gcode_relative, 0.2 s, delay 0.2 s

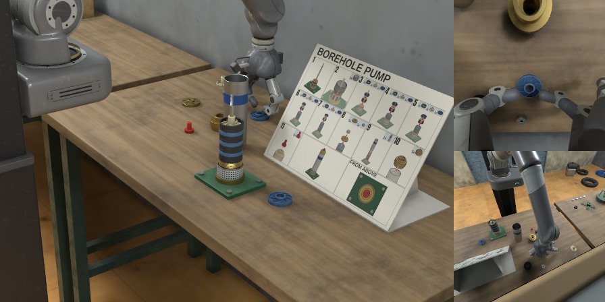R 686 71 27, -1 0 -100, 6 100 0, 34, tips 0 -30 158, 30 124 157, 0 28 160, -30 125 157. Base. Camera -523 -1358 806, 55 71 -44, 80 -60 2

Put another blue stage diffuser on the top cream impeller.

G91 G1 X0.4 Y0.0 Z-3.2 A0.0 B0.0 C0.0 S22.5
M100 (thumb) 0.0 1.4 0.1
M100 (middle) 0.0 -2.7 0.0
